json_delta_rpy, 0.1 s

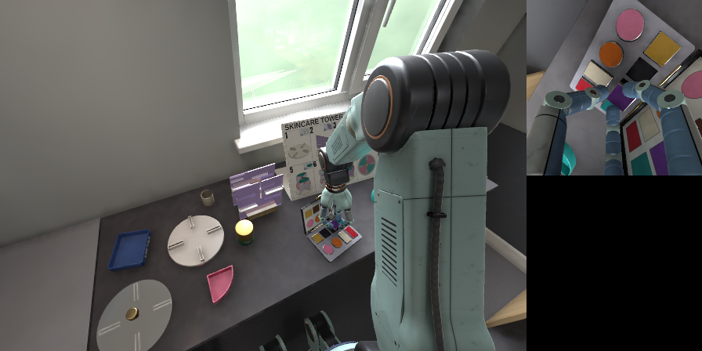R 305 -210 51, -29 -9 -95, 93 22 -30, 22, tips 0 -16 146, 19 9 146, -18 9 147. Base. Camera 54 176 669, 64 -29 -71, -41 -91 0

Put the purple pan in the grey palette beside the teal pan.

{"arm": {"position": {"x": 0.2, "y": -0.4, "z": -1.1}, "grip": 0.05}}
